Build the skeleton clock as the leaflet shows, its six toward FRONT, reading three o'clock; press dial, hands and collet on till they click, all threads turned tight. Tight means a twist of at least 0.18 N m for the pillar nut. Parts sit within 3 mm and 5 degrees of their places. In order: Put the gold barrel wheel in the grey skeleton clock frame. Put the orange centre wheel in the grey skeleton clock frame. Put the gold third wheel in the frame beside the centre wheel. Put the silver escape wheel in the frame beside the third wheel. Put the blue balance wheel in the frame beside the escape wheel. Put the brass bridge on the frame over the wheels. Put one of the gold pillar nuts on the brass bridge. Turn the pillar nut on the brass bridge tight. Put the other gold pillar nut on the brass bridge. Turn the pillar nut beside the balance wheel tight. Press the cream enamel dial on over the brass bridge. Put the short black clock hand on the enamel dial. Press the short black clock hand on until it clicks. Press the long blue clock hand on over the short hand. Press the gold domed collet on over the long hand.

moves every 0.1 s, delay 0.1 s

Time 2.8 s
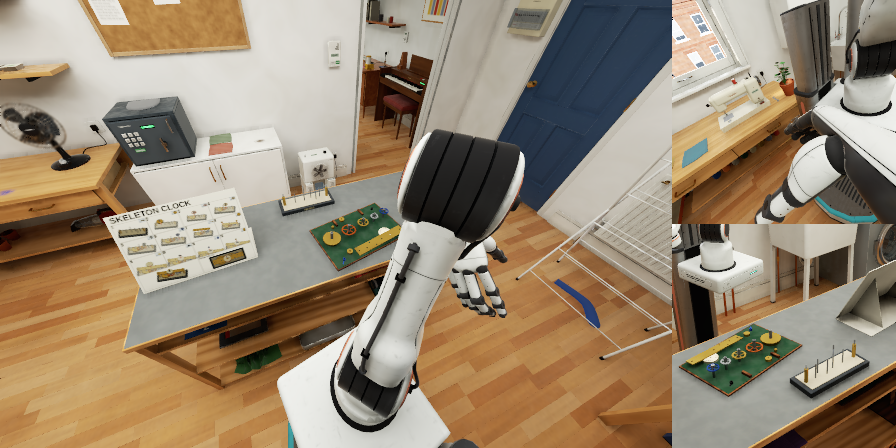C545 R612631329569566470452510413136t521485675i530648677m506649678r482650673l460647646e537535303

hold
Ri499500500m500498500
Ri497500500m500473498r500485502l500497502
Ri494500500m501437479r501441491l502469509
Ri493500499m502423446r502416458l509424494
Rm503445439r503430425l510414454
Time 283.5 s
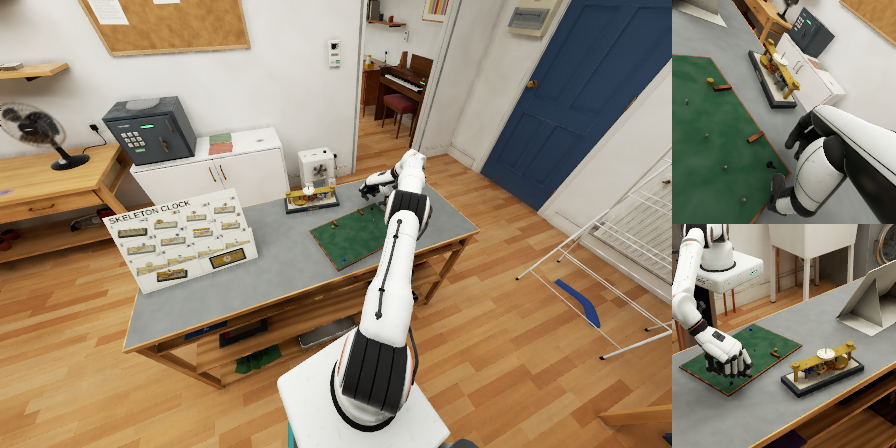C546 R553683470500600500416500555031t523530658i523603660m509562605r486557594l470556585e551598360

hold
hold
R499499499
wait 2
R498498498
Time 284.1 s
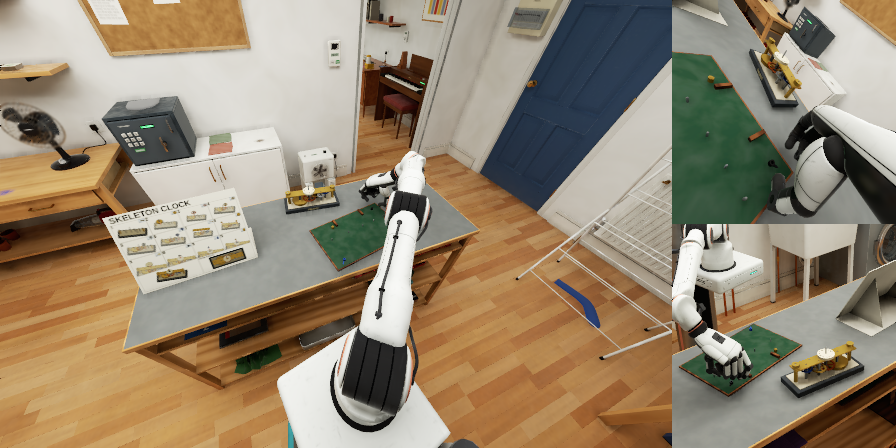C546 R553684470500600500417500555031t523530658i523603660m509562605r486557594l470556585e551598360

hold
hold
R500499499
hold
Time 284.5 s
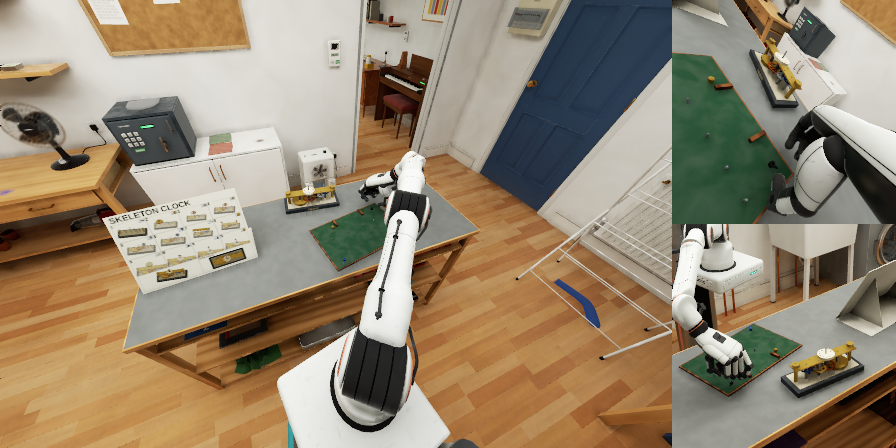C546 R552683470500600500417500555031t523530658i523603660m509562605r486557594l470556585e551597360

R499500498t501505496i501495496
R499502498t501511496i501490496
R498503498t501511497i501489497
R498504497i501494499
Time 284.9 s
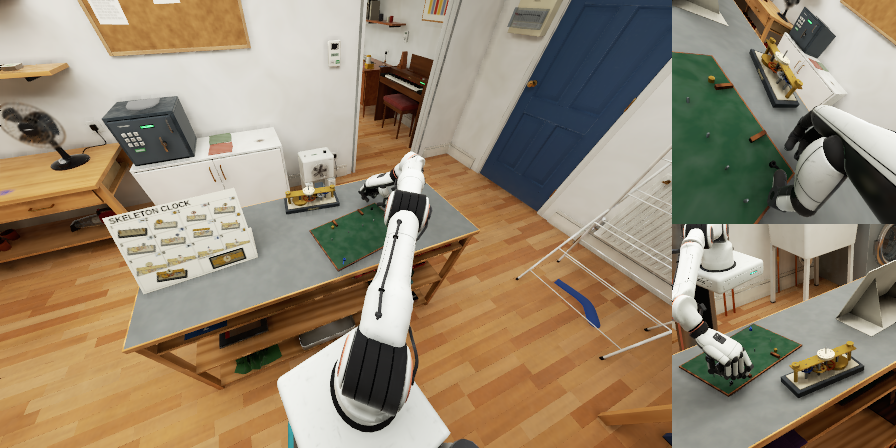C546 R552685470500600500417500555018t524539655i524594656m509562605r486557594l470556585e551597360

R498504497i501495500
R499504498
R499503498
R499504498t500502500
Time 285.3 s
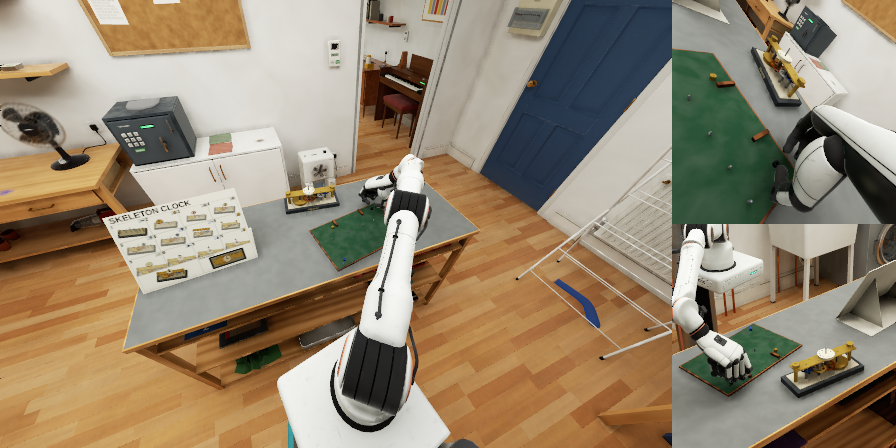C546 R551687469500600500417500555012t524542655i525590656m509562605r486557594l470556585e550597360

R499504498t500500499i500498499m500500499r500500499l500500499
R499505499t500499500i499500500m500499500r500500499l501500500
R499505499t500500499i500498500
R500505498t500501501i500501501m500500501r500500501
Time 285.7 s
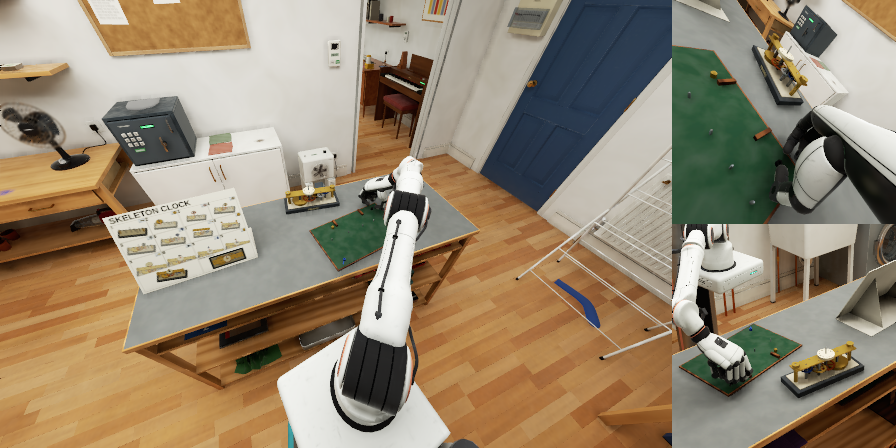C546 R551690469500600500417500555011t524542654i525589656m509561605r486557593l470556584e550598361

R500504498
R500504499i500501500
R499504499
R499504499
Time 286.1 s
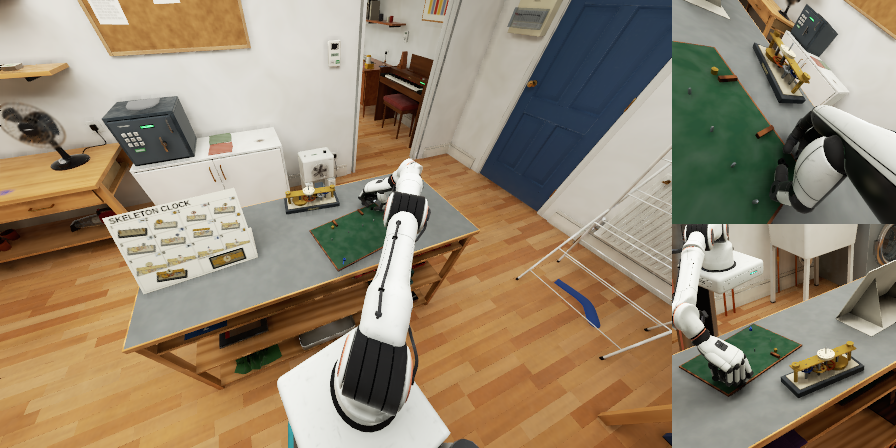C546 R551692469500600500417500555011t524543655i525590657m509562606r486557594l470556585e550599361

R500504499
R500498498
hold
hold
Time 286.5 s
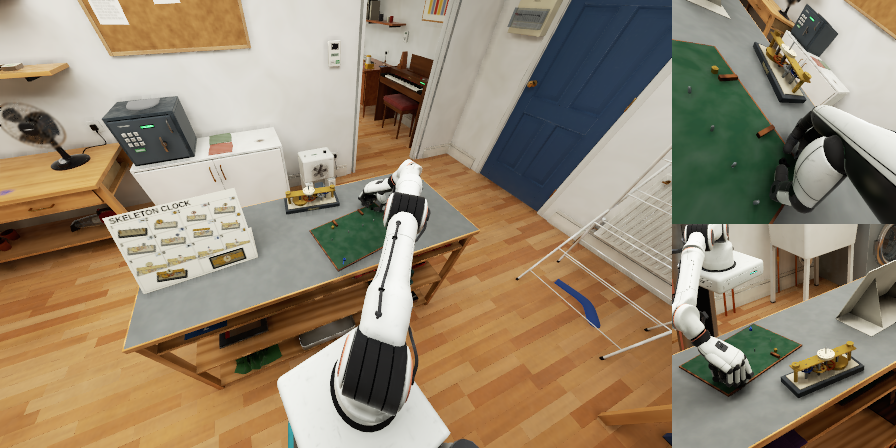C546 R551692469500600500417500555011t524543655i525590657m509562606r486557594l470556585e550599361

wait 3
R500496500t500504500i500497500
R501494500t500505500i500495500
Rt500505500i500495500
Rt500503500i500495500
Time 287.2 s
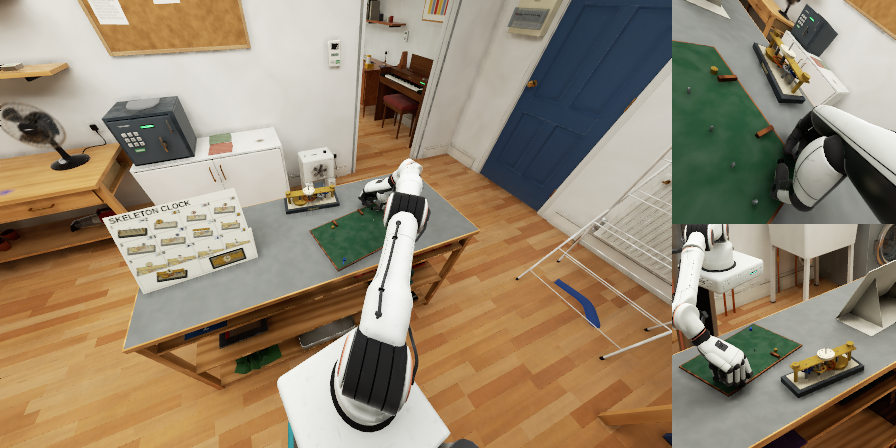C546 R551691469500600500417500555005t524547655i525586657m509562606r486557594l470556585e551599361

Rt500502500i501495500
Rt500503500i501495500
Rt500503500i501495500
Rt500504500i500495500
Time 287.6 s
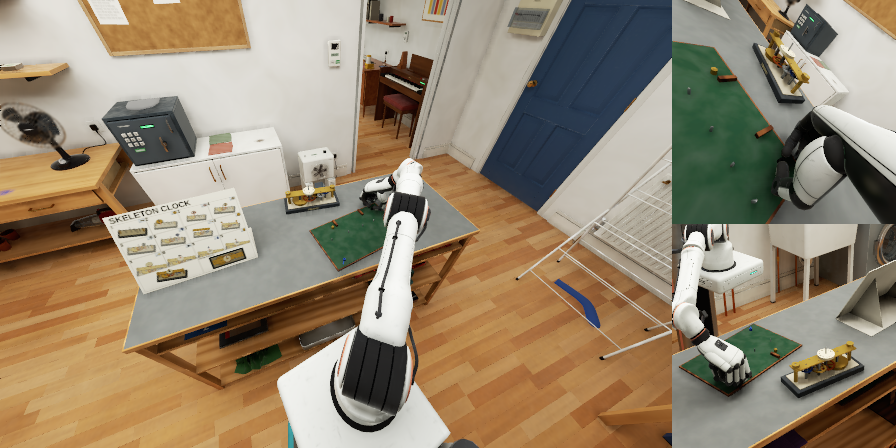C546 R551691469500600500417500555000t524550655i526581657m509562606r486557594l470556585e551599361

Rt500504500i500495500
Rt500500499i500499499
Rt501503497i501497497m500500498r500500498l500500499
Ri501496497m500500496r500500496l500500497
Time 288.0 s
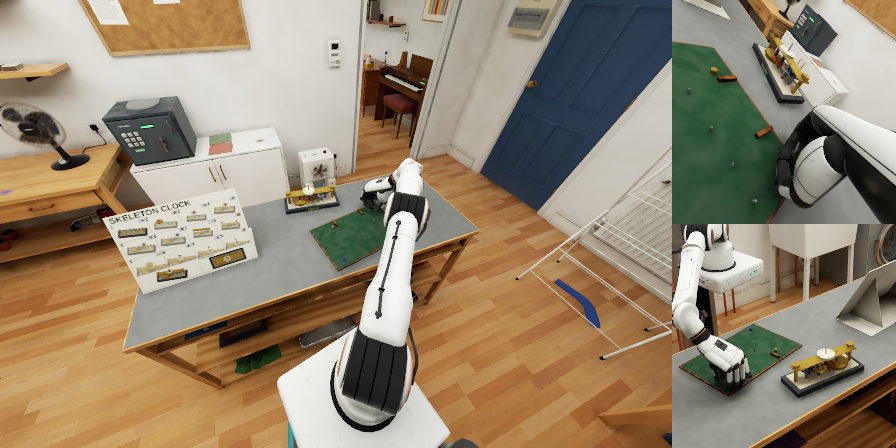C546 R551691470500600500417500555000t524552655i526578657m509562606r486557594l470556585e551599361

Rt501504498m500499495r500500496l500500496
Rt500505498m500500495r500500496l501500496
Ri500495498m500500495r500500496l501501496
Rt501506498i501495498m500500496r500500496
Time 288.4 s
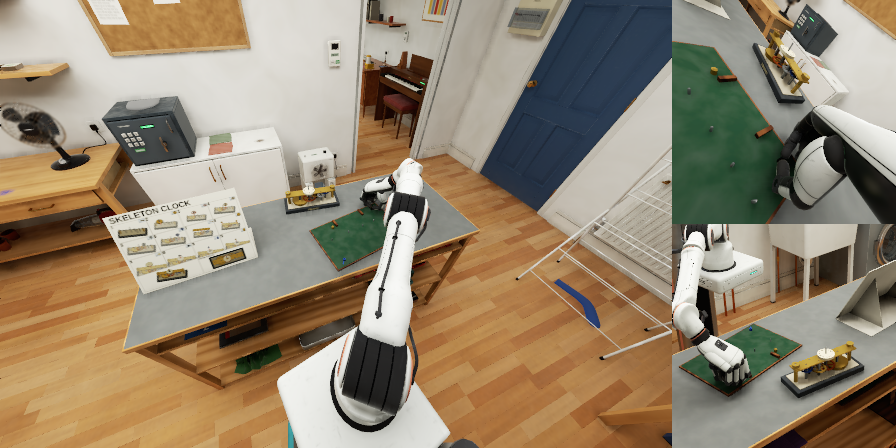C546 R551691470500600500417500555000t524552654i526578656m509562599r486557589l470556580e551599361

Rt501507497i501494497m500500496r500501496l500501497
Rm500500496r500501496l500501497
Rt501508497i501493497m500500496r500501496l500501497
Rm500501496r500501497l500501497
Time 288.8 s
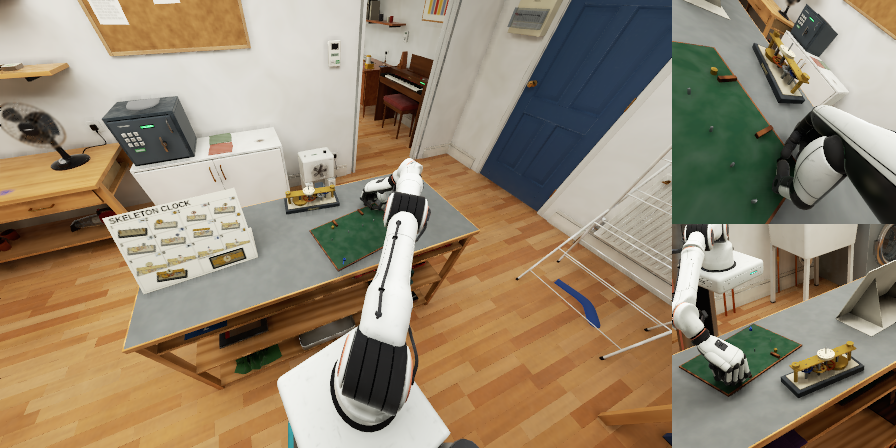C546 R551691470500600500417500555000t524552655i526578656m509562594r486557584l470558576e551599361

R500499498m500501497r499501497
Rt501508496m500501497r499502498l500501498
hold
Rm500501499r500502498l500501499
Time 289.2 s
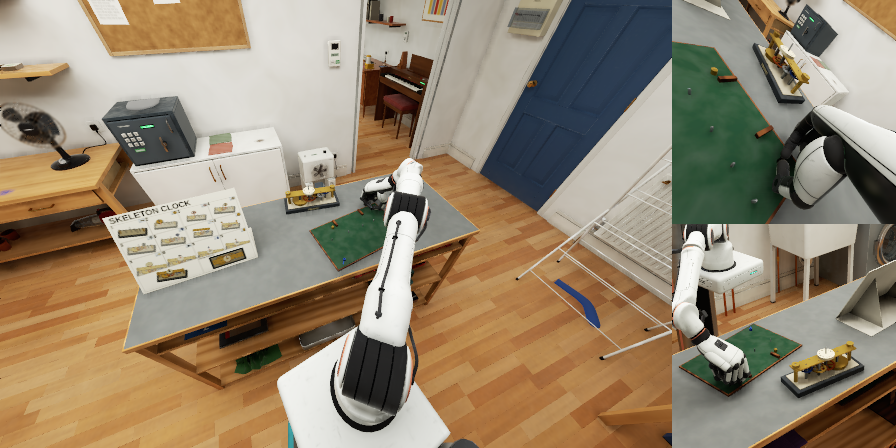C546 R551691469500600500417500555000t524552655i526578657m509563589r486559581l469559573e551599361

hold
R500494499
R499485499
R495475500500501500500
R487469500500504500500
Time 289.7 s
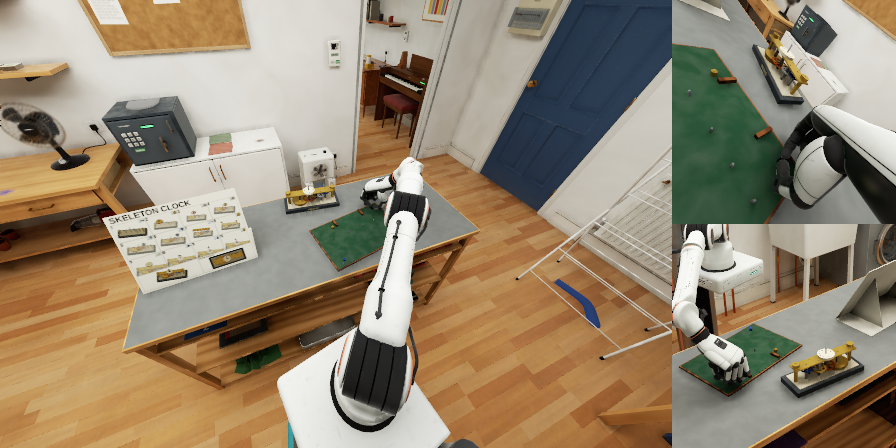C546 R551687469500600500417500555000t524552655i526578657m509564589r486560579l469560572e550596360

R477467502500507500500
R465467504500509500500
R457472506500511500500
R453478507500512499500
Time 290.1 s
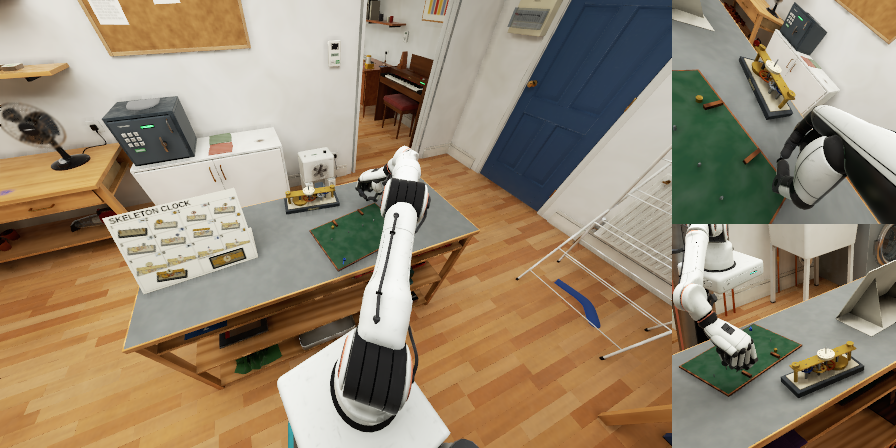C546 R540674471499600500424500564000t524552655i526578657m509564589r486560579l469560572e542582357

R450482507501513499500
R449485506501514500500
R449487506501515500500
R447488507501515500500
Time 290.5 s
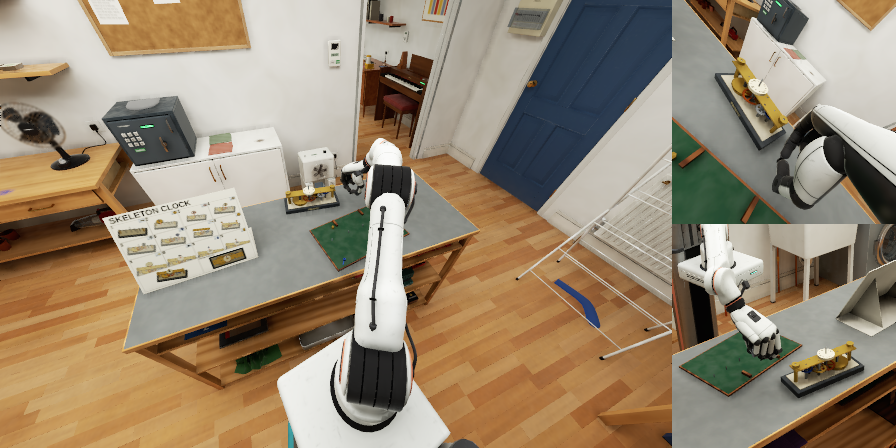C546 R518667474500600499439500579000t524552655i526578657m509564589r486560579l469560572e530572353

R448490507501515500500
R447489508501514500500
R448490507501513499500
R449490507501512499500
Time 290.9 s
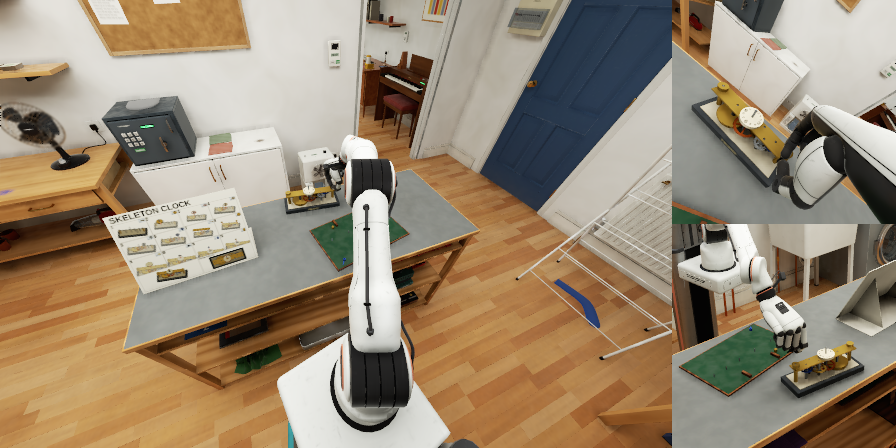C546 R496663478499600499458501591000t524552655i526578657m509564589r486560579l469560572e519569352

R452491506501510499500
R460493505501507499500
R468496504501505500500
R478500503
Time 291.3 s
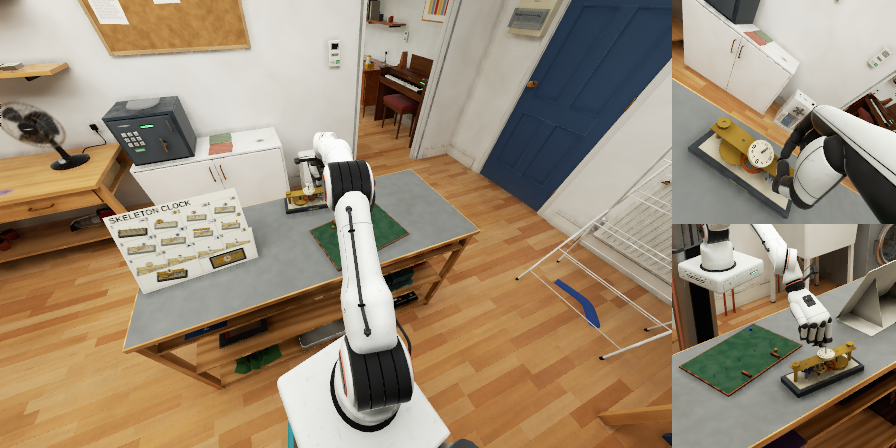C546 R477660481500600499471501596000t524552655i526578657m509564589r486560579l469560572e509572352

R487503501501501500500
hold
hold
hold
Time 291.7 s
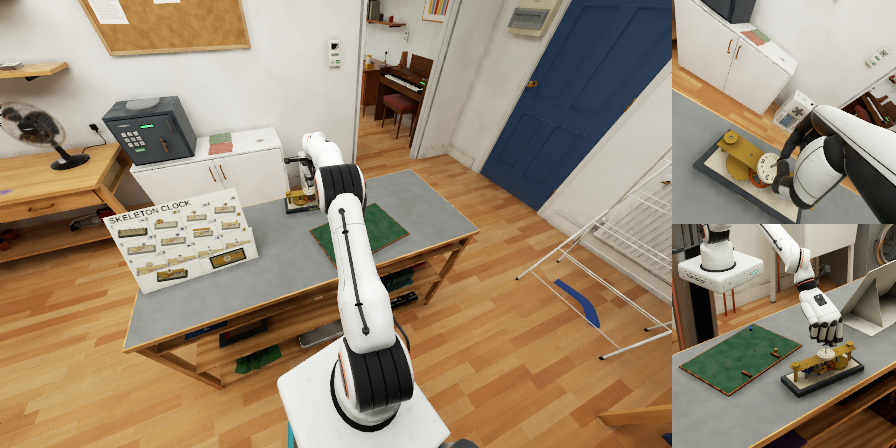C546 R472661482501600500472501596000t524552655i526578657m509564589r486560579l469560572e508573353

hold
hold
R501499500
hold
hold
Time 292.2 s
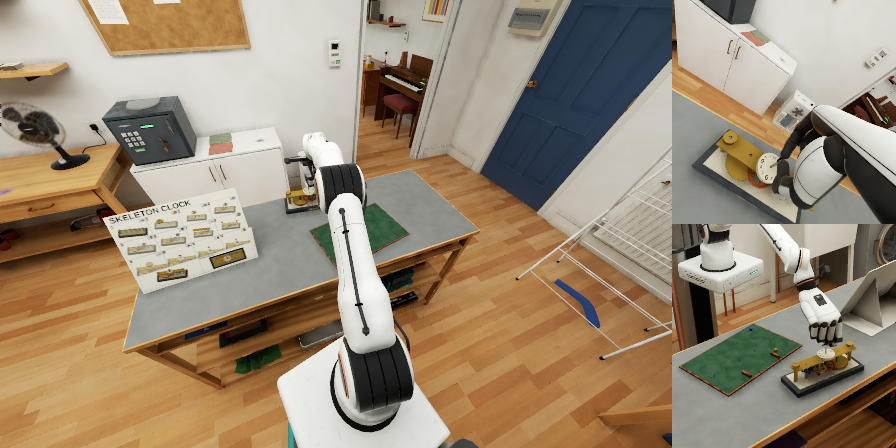C546 R473661482500600500472500596000t524552655i526578657m509564589r486560579l469560572e508574353

hold
R500499498
R500501498
R500503498
R500504498
R500504498
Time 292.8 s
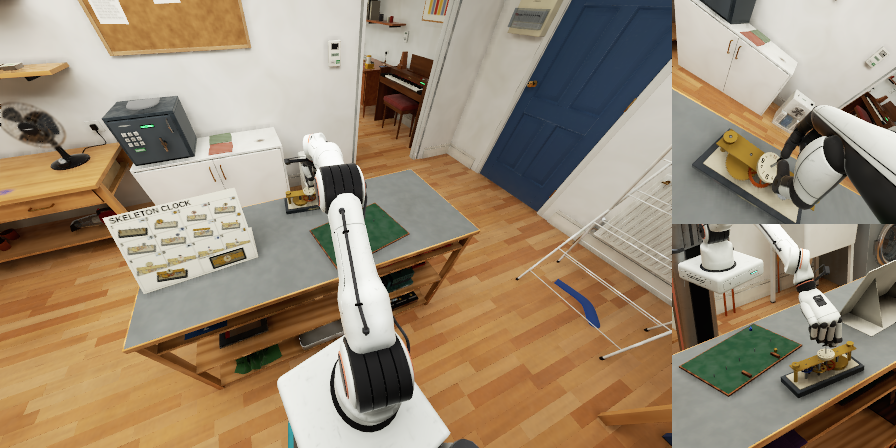C546 R473663482500600500472500596000t524552655i526578657m509564589r486560579l469560572e508574353

R500505499
R501505499
R500499499
hold
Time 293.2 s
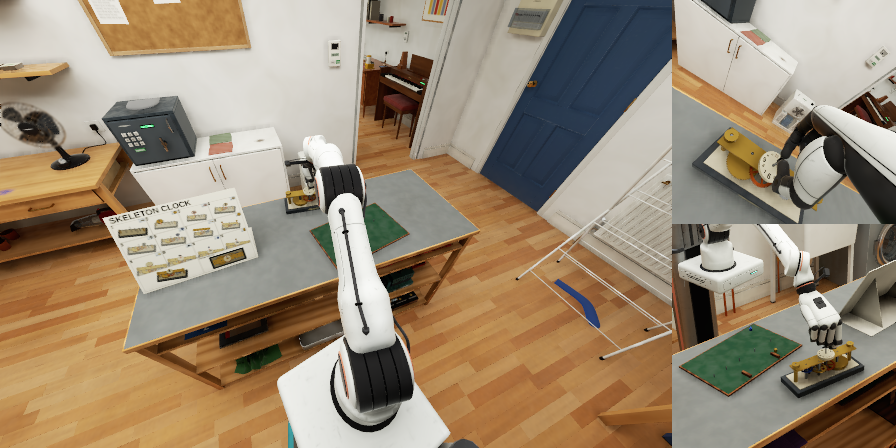C546 R473664482500600500472500596000t524552655i526578657m509564589r486560579l469560572e508574353

hold
hold
hold
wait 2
R501499498
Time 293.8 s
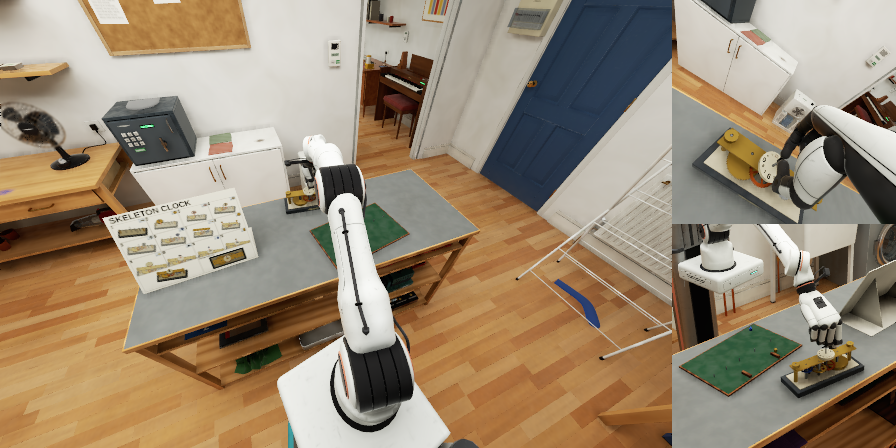C546 R472664482500600500472500596000t524552655i526578657m509564589r486560579l469560572e508574353

hold
R501501499
R500503499
R500505498
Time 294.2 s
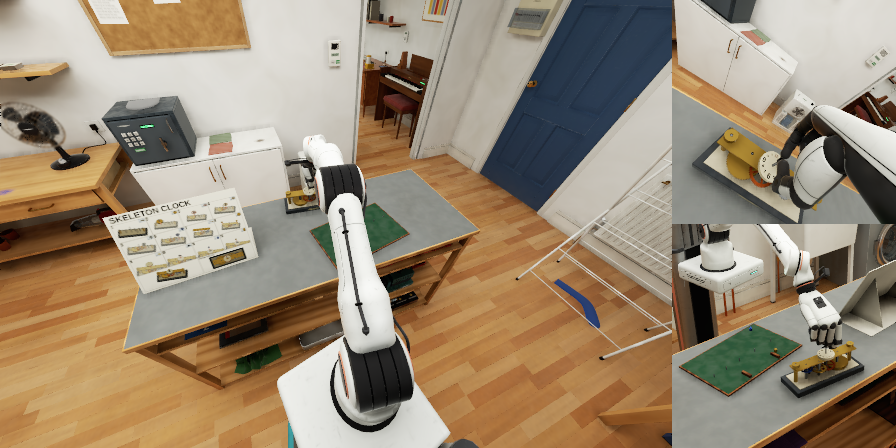C546 R473664482500600500472500596000t524552655i526578657m509564589r486560579l469560572e508574353

R500505498
R501505498
R501506498
R500506498
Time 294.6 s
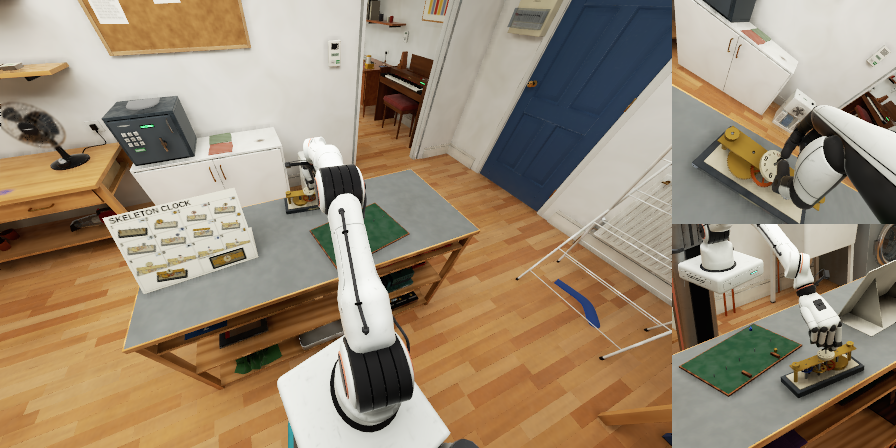C546 R473666482500600500472500596000t524552655i526578657m509564589r486560579l469560572e508575354

R500506498
R500505498
R500505498
R500506498
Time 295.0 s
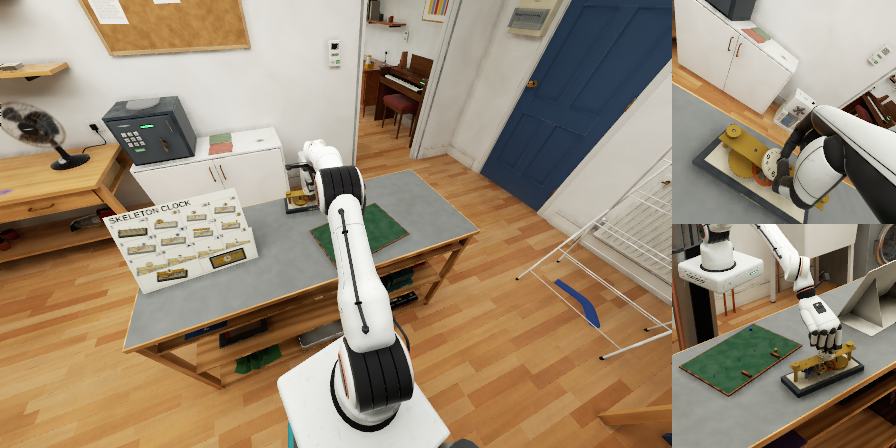C546 R472669482500600500472500596000t524552655i526578657m509564589r486560579l469560572e507576354

hold
hold
R500499499
hold
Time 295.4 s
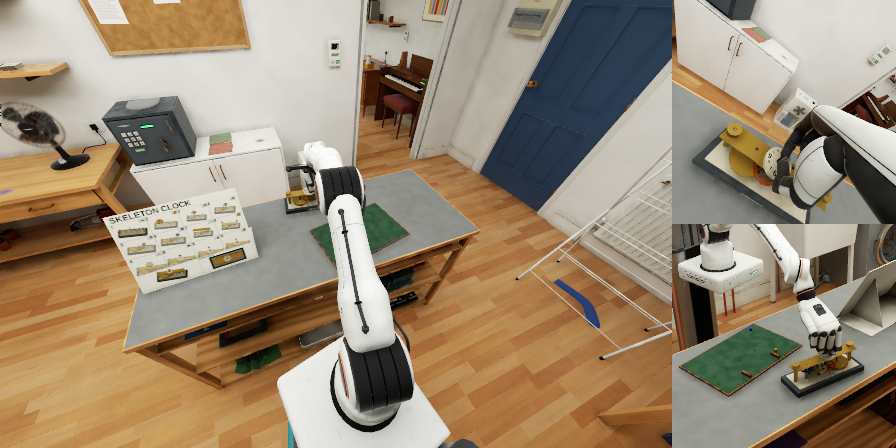C546 R472670482500600500472500596000t524552655i526578657m509564589r486560579l469560572e507576354

hold
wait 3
R500499498t500504498i501496498
Rt500501500i500499500
Rt500499500i500501500
